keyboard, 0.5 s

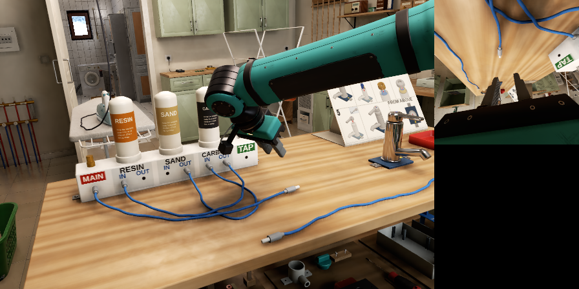R 124 267 765, 48 74 47, -70 0 72, 30. Base. Camera 398, -2 30 95, 100 6 0

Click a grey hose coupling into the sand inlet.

> d6 f57 w4 i4 e11 l5
